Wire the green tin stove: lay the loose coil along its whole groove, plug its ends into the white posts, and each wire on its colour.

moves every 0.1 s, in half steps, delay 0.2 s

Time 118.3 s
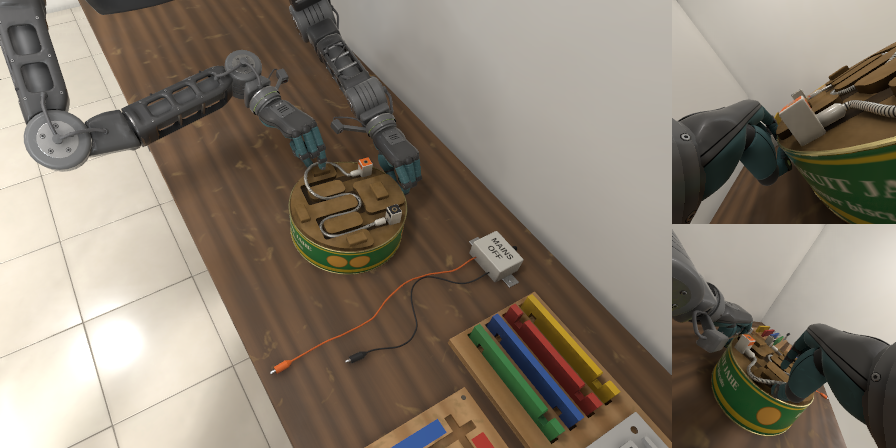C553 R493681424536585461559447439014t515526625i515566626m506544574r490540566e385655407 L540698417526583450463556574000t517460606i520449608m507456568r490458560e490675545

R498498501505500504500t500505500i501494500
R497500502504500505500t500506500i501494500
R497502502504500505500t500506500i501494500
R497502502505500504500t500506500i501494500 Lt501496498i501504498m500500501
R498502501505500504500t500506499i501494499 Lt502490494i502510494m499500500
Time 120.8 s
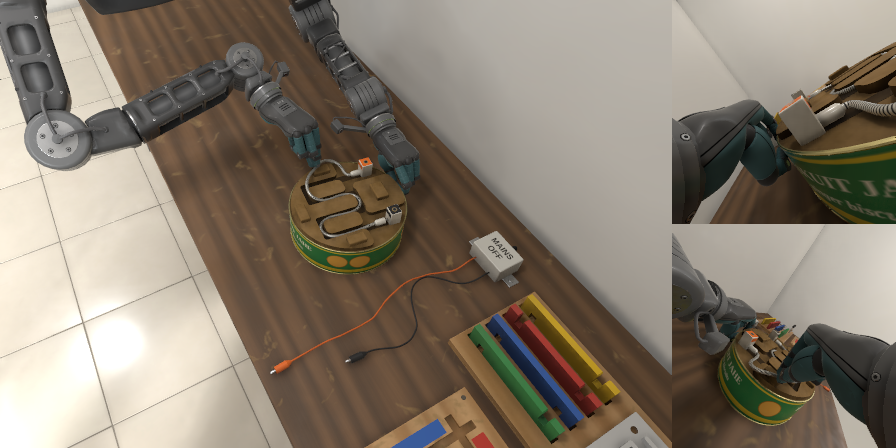C553 R492681425530590468562456435000t513544625i517553626m506545566r490541557e385655407 L540698418526583450463556574000t517460605i520448607m507455562r490457555e490675545

Rr500501499 Li500501500m500501503r500501502
Rm500500498r500501499
Lr500500501
Lm500500501r500500501
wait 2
Lt501498500
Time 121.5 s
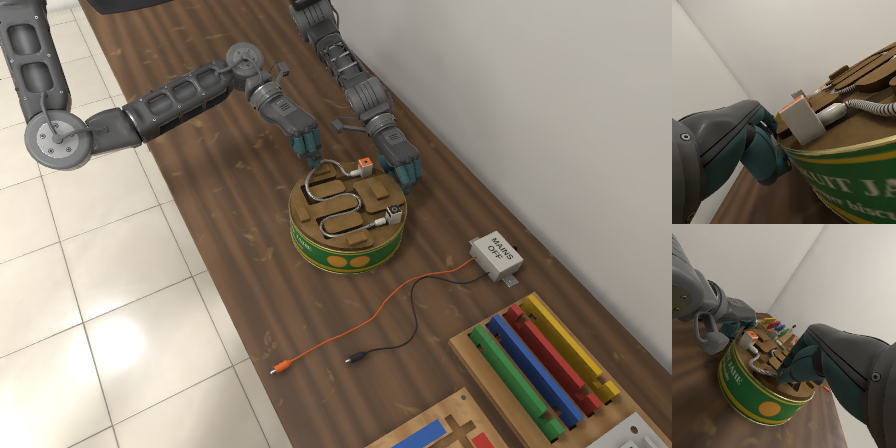C553 R492681425530590468562456435000t513544625i517553626m506545563r490543555e385655407 L540698418526583450463556574000t517460605i520449607m507456568r490459560e490675545

hold
Li500501499
hold
hold
hold
hold
hold
hold
hold
hold
hold
hold
hold
hold
hold
hold
hold
hold
hold
Lt500499499
hold
hold
hold
Lt501499500
hold
hold
hold
hold
hold
hold
hold
hold
hold
hold
hold
hold
hold
hold
hold
hold
hold
hold
hold
hold
Li500502500
hold
Li500502499
hold
Li500501499
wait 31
Li500500499
hold
hold
hold
hold
hold
hold
Li500502499
hold
hold
hold
hold
hold
hold
hold
hold
hold
hold
hold
hold
hold
hold
R502498496502492503500
R503496490505484506500t503511496i501490496m500500501r500500501
R503498483509478508500t502500498i500498498m500498504r500499505e479474468
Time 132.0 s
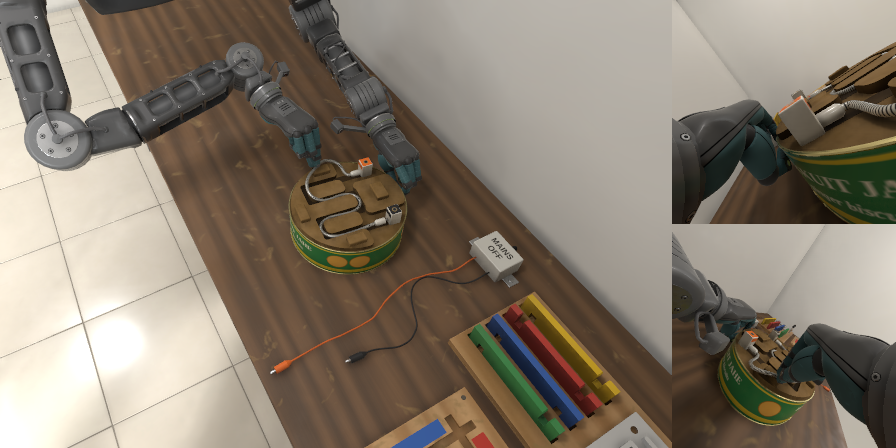C553 R492681425530590468562456435000t513544625i517553626m506545563r490543555e385655407 L539698417526583450463556574000t517460606i519449607m507456568r490459560e489675545

R500502480512474513500t502489500i499506499m500499506r500497507
R500506480513474518500t501488500i498508500m500499509r500499506
R500508480514476522500m500498505r500499506
R501512482517478527500t499490500m500499504
R501514482518482531500t497489501m500500502
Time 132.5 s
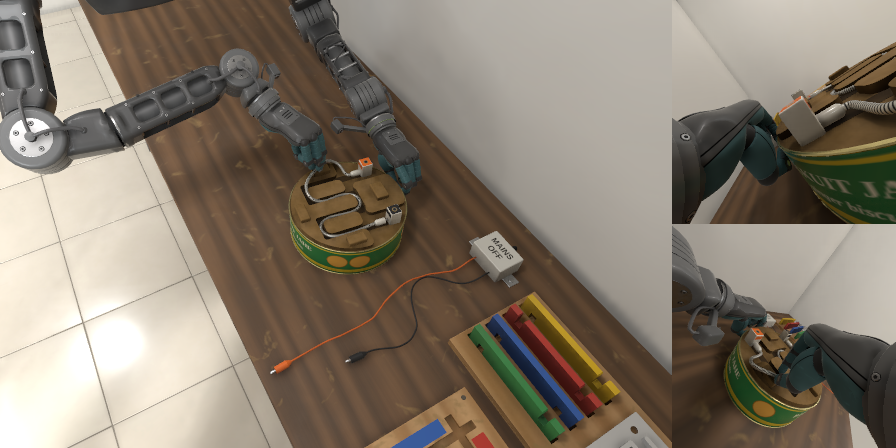C553 R493681422525595482578469446000t517540624i516559625m506543571r490541563e381649400 L540698417526582450463557574000t517460606i519449607m507456568r490459560e489675545

R500516483517486533500t496488501
R499516486515492531500t494488502m500501501
R497516490510496520500t492487503
Rt494491502
R498502501500500503500t500502500
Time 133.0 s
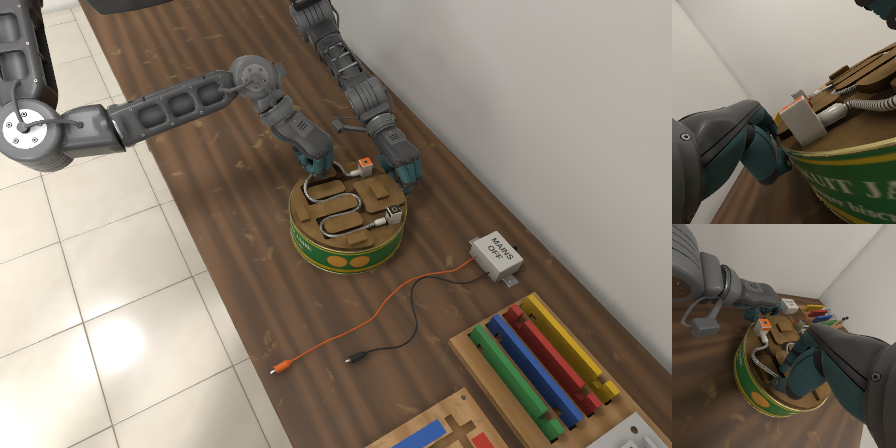C553 R493684419502600499589498454007t516530624i516561626m506543574r490541566e384642396 L540698417526582450463557574000t517460606i519449607m507456568r490459560e489675545

Rt502506500 Lt501494497i501506497
Lt501490495i502509495m500500498r500499498
R500500500 Lt502488493i503511493m500500497r500499497
Re500494497 Lt502487492i503512492m500500497
Lt503486492i503512492m500499497r500499498
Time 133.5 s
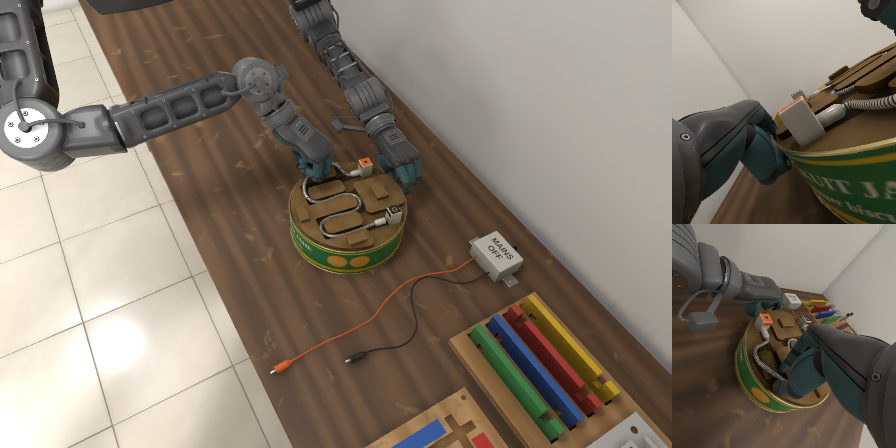C553 R493684418500600499589500454007t515531625i516561626m506543574r490541566e386641396 L539698417526583450463556574000t517459606i519449607m507456567r490458559e490675545

Li503513492r500499498
Rt500507500i500494500 Lt503484490i503514490m500499498
R497502500 Lt502489493i502510493m500499497r500499498
R496502501t500507500i501493500 Lt502494496i502505496r500499498
Rt500507499i500499499 Lt501499499i501501499m500499497r500499498
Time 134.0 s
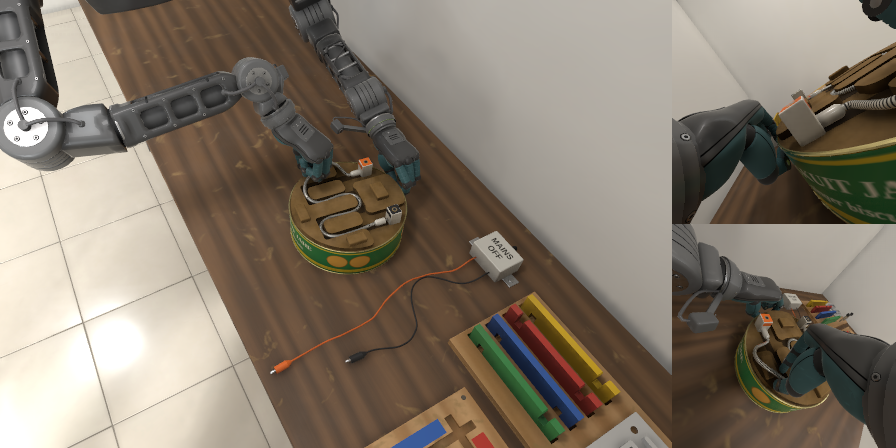C553 R493684419500600499589499454002t515534625i516559626m506543574r490541566e386641396 L540698417526583450463557574000t517459606i519450607m507455563r490457556e489675545

Rt500507499 Lt500500499i499500500m500500501r500501501
Rt500508499 Lm500501504r500502503
Lm500502506r500502504
R499502498t500505500 Lr500501504
Rt501503499i501496499 Lm500500503
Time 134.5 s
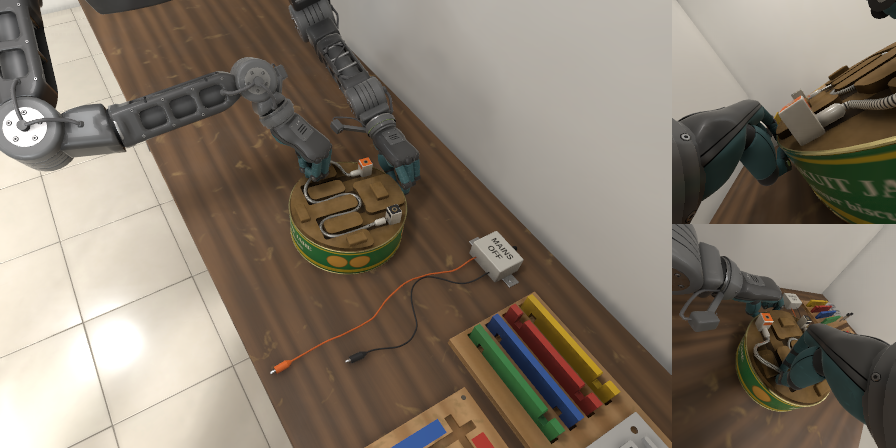C553 R492684419500600499589499454000t514542625i516559626m506544575r490541566e385641396 L539698418525583450463556574000t517460606i520449608m507455563r490458556e489675545

Rt501507497i501491498m500500497r500500498 Lm500500502
Rt501510496i502489497r500500497
Rt501510497m500500497
Rm500500497r500500497 Lr500501501
Rm500500497r500500497
Rm500500497
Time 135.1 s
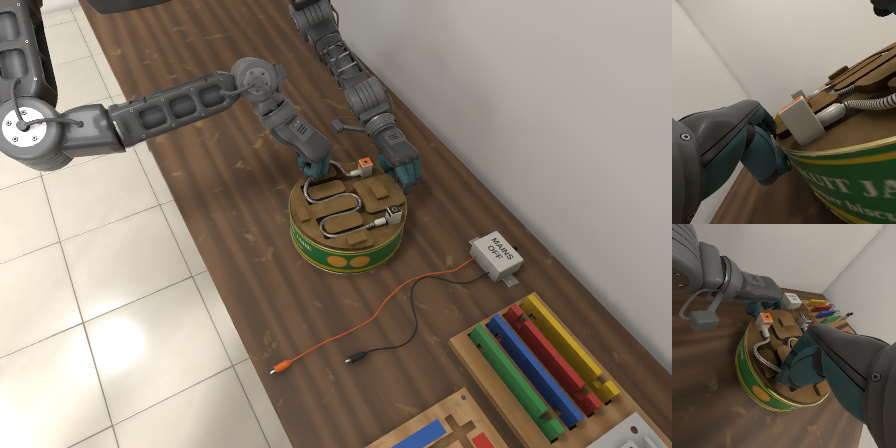C553 R492684419500600499589499454000t515543625i516557626m506544571r490541563e385641396 L539698417526583450463556574000t517460606i519449608m507456568r490458560e489675545

R502500499m500500497r500500497
R500498497497498500500m500500497
R499492496493494498500m500500497r500501498
R497486492489492498500
R494482489489492496500m500501498r500501499
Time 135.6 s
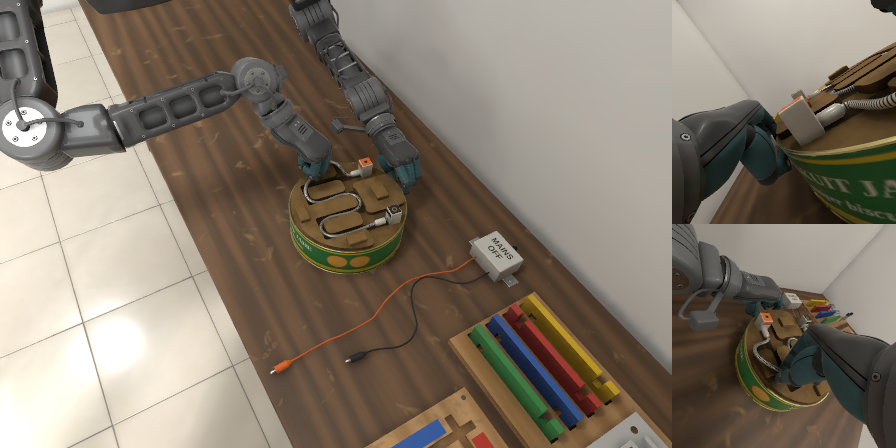C553 R492684418500600498589499455000t515543625i516557626m506544567r490541559e385641395 L540698417526583450463557574000t517460606i519449608m507456568r490459560e489675545

R492482486492492493500r500501499
R489484481502496489500
R486486478514502482500
R482492476520504480500
R482496479520504483500
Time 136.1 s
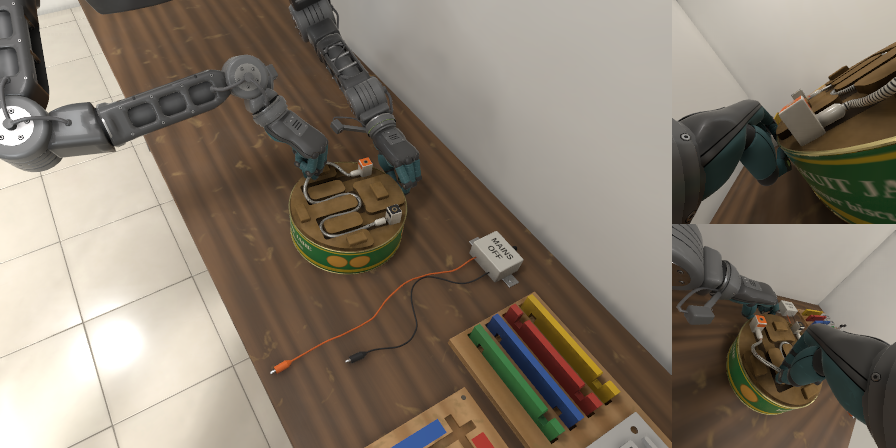C553 R491680415506600492592492461000t515544625i516557626m506545564r490542557e381639393 L539698417526583450463557574000t517460606i519449608m507456568r490459561e489675545

R485502483510498493500
R490510493498492507500
R492514499485486516500
R494518502478482524500e533480491
R494518502478484524500e536480491 Li501502499
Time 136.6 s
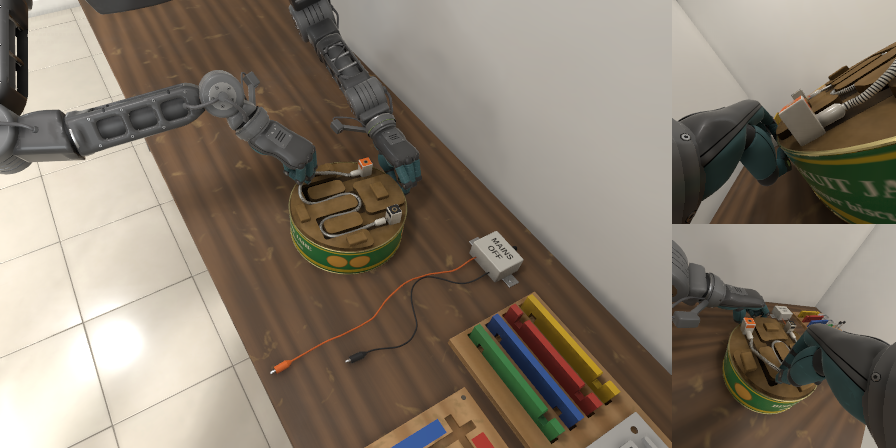C553 R487680411514599503591488460000t515544625i516557626m506545564r490542557e371639392 L539698417526583450463557574000t517460606i519449608m507456568r490459561e490675545

R497514502481486519500e531484495 Lt501498500
R495510504487492512500 Li500502499
R496506501493496508500 Lt501498499
hold
hold
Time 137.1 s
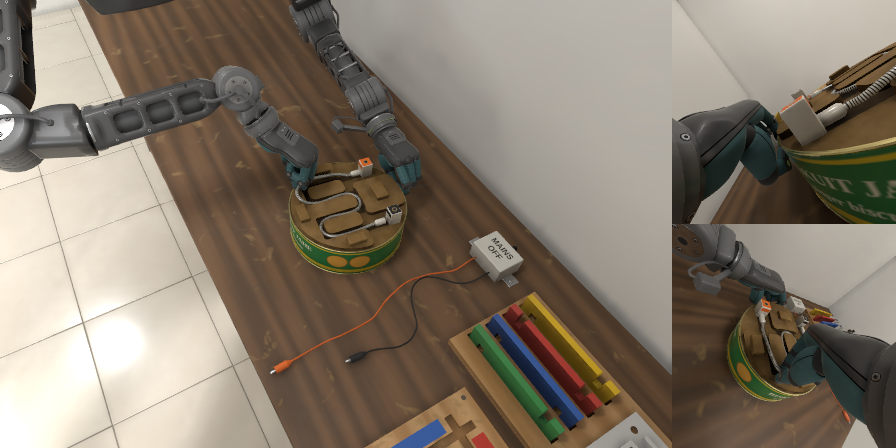C553 R486683411498599487596498472000t515544625i516557626m506545564r490542557e378635391 L540698417526583450463556574000t517460606i520449608m507456568r490459560e490675545

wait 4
R497500500
hold
hold
hold
Rt500507498i501492498m500499501r500500501
Rt500498499i500499499m500500502r500499504 Li501501499
Rt500488500i499506500m500499504r500499505
Rt500485499i499509499m500499508r500499506
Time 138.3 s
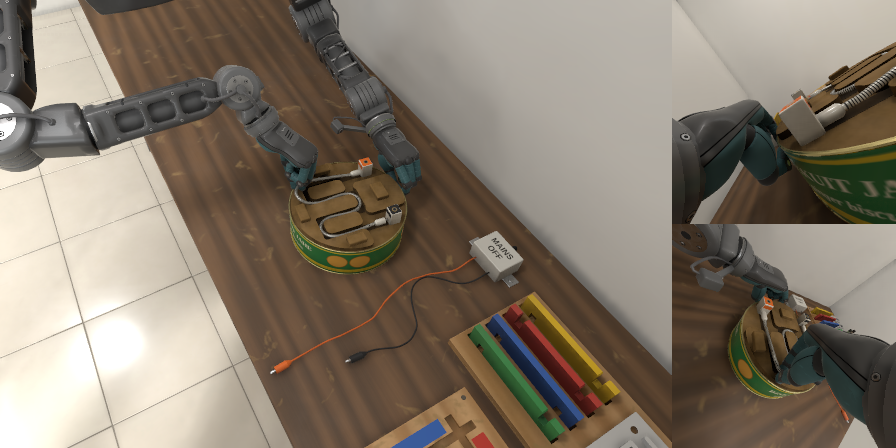C553 R485684412497599486596500473000t515543625i516557626m507544565r490542558e378635391 L540698417526583450463556574000t517460606i519449608m507456568r490459561e489675545

Rt500486499i499509500r500499505
Rt499492500i499505500m500500505r500499504
Rt500497500
hold
hold
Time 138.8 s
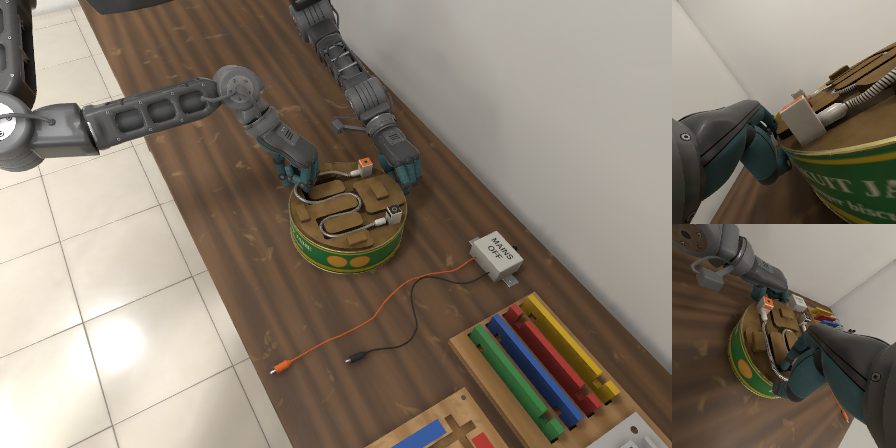C553 R485684411497599486596500473014t515527625i515567625m507544574r490540566e378635391 L540698417526583450463556574000t517460605i520448608m507456568r490459561e490675545

hold
R500502500
Li500502499
R499500498
R499496498
R499488498
R500478500
R501472502502496499500
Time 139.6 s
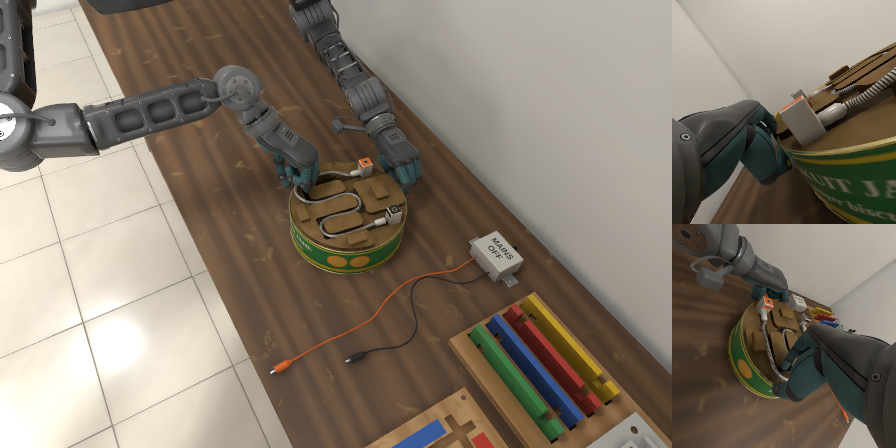C553 R485684411497599486596500473013t515527624i515567625m507544574r490540566e378635391 L540698417526583450463556574000t517460605i520448608m507456568r490459561e490675545

R506472505503490500500
R514476512506480501500
R525482521509470498500
R532488523512464499500
R533492525513460501500
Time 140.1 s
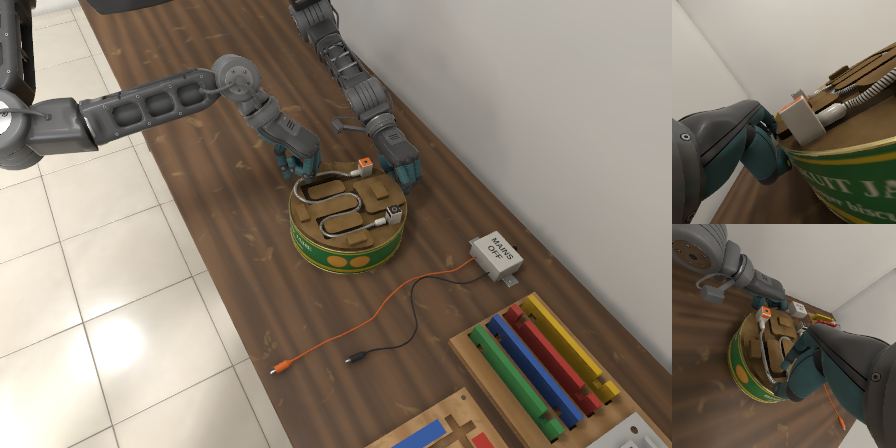C553 R487677413498599489598500482013t515527624i515567625m507544574r490540566e379632389 L540698417526583450463557574000t517460605i520449608m507456568r490459561e490675545

R532494523512462499500
R524496519509470498500
R515498514507480500500
R508498507
hold
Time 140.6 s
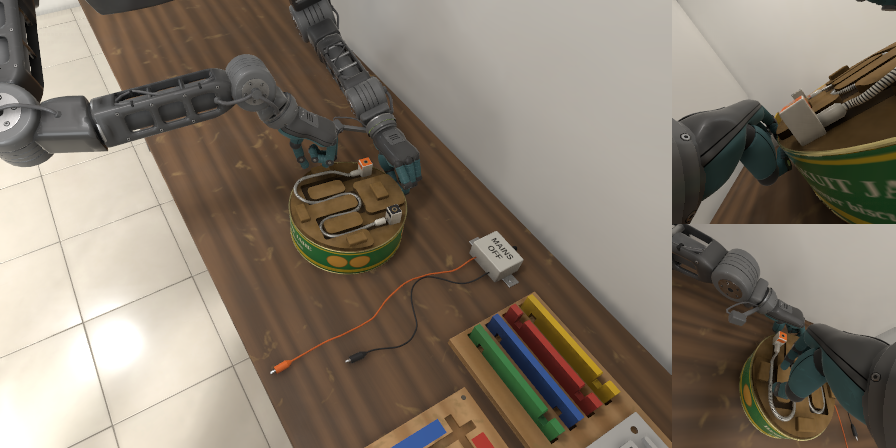C553 R494676419500600497599500511013t515527624i515567625m507544574r490540566e384630389 L540698417526583450463557574000t517460605i520449608m507456568r490459561e489675545

R499500498500500500500
hold
hold
R505502504501498494500
R514504509503498488500
R523508515505496479500e495514506
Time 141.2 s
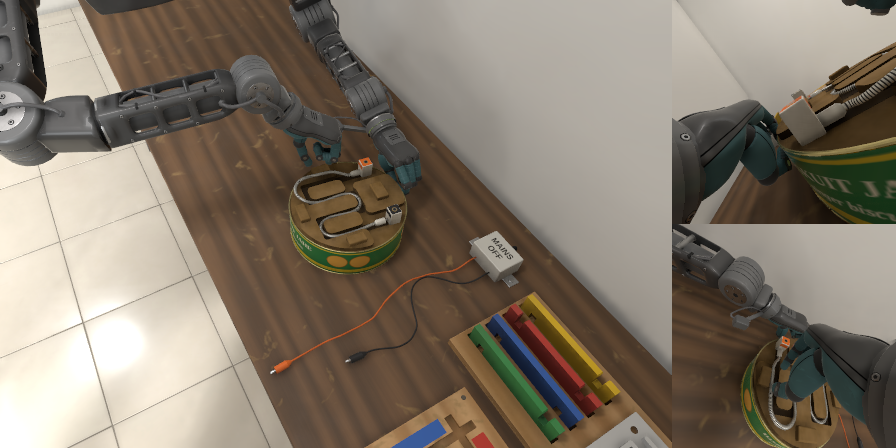C553 R496676420501600499599499516013t515527624i515567625m507544574r490540566e385630390 L540698417526583450463556574000t517460605i520449608m507456568r490459561e490675545

R530508520505496474500 Li500501499
R533510521504496472500
R533512521505496474500
R526516515503496478500
R517518510503496483500
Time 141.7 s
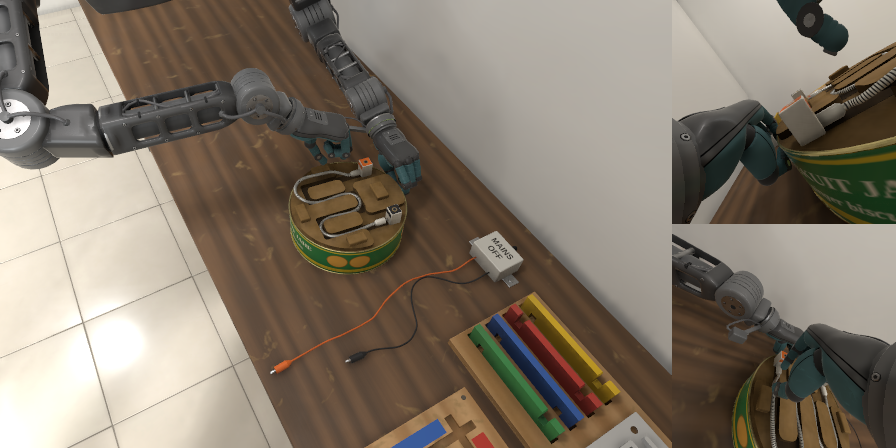C553 R503677424520598503596480518013t515527624i515567625m507544574r490540566e384635392 L540698417526583450463556574000t517460605i520448607m507456568r490459561e489674545

R508522504501498492500
R503522500
R502516496
R501508492
R502504486 Li500502499
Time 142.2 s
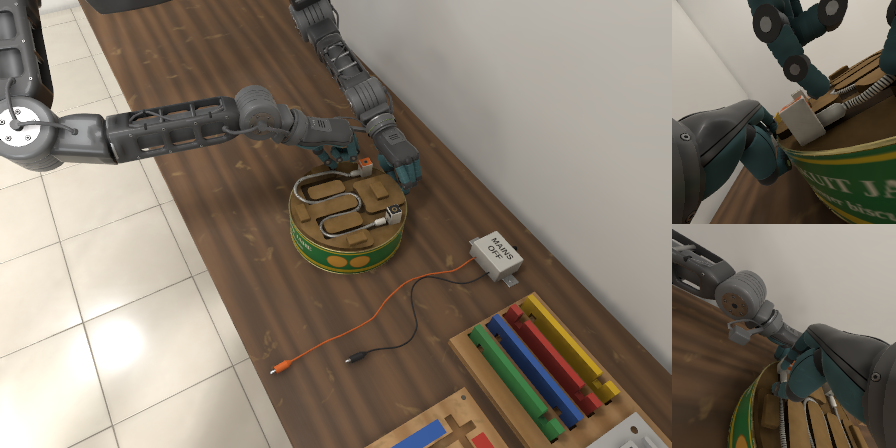C553 R507682426529596505593470520013t515527624i515567625m507544574r490540566e384640395 L540698417526583450463556574000t517460605i520448607m507456568r490459561e489674545

R503502483
R501502482t499499500
R500504483
R497504485t498498500
R498504487
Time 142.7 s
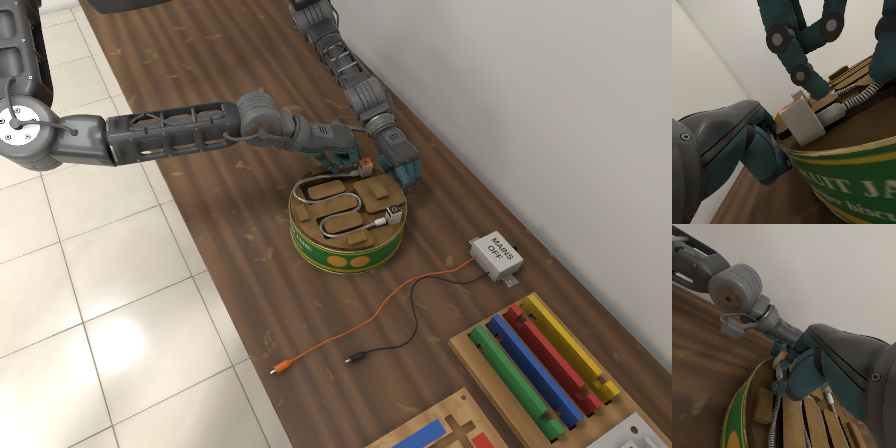C553 R508683423529596505593470520012t516528624i515567625m507544574r490540566e384639394 L540698417526583450463557574000t517460605i520448607m507456568r490459561e489674545

R496504488500502503500
R493504490499504506500t498497501
R490502493499508508500t499498501
R487500492497508510500
R487500492497508510500
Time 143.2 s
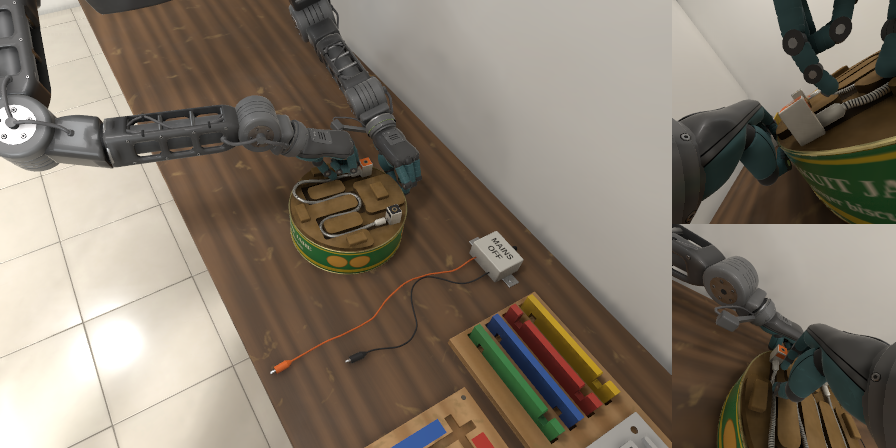C553 R507684420527596504595473518013t515527624i515567625m507544574r490540566e383638394 L540698417526583450463556574000t517460605i520448607m507456568r490459561e489675545

R490500493499508508500
R494500495
R496500498500502503500
Rt499499500
Lt500499499
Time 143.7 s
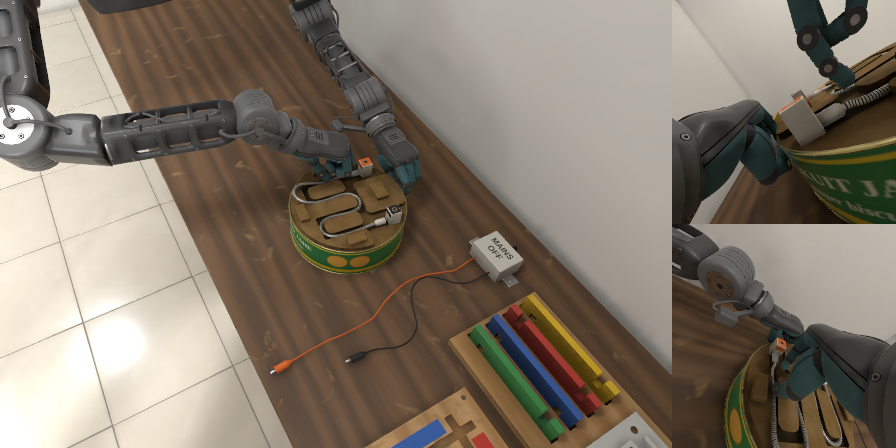C553 R504684418521598502597479512013t515527625i515567625m507544574r490540566e383638393 L540698417526583450463556574000t517460605i520448607m507456568r490459561e489674545

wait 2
R502502499498502511500
R504504499496504525500
R510506500495506541500 Lt501499500
R510508500494504549500
R508506504495492544500
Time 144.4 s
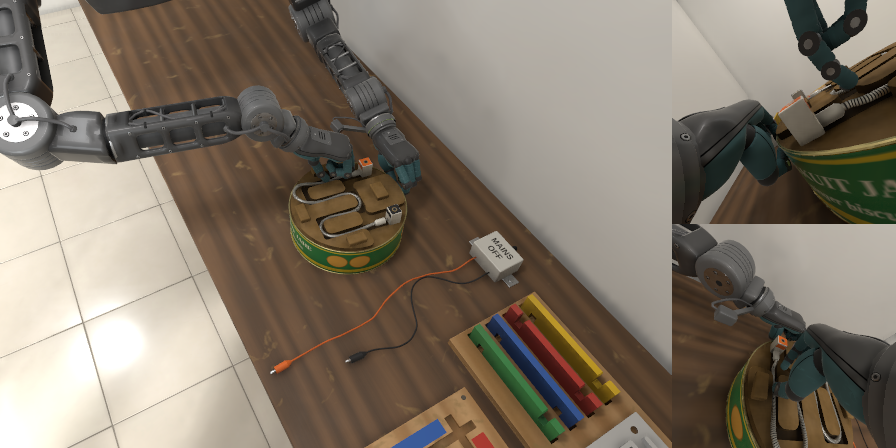C553 R504685418509600500599491511013t515527625i515567625m507544574r490540566e390635394 L540698417526583450463557574000t517460605i520449607m507456568r490459561e489675545

R503504508494476532500
R499504508496460518500
R497502510498448507500t501501500
R498502511500444500500 Lt500498499
R499502516500442500500
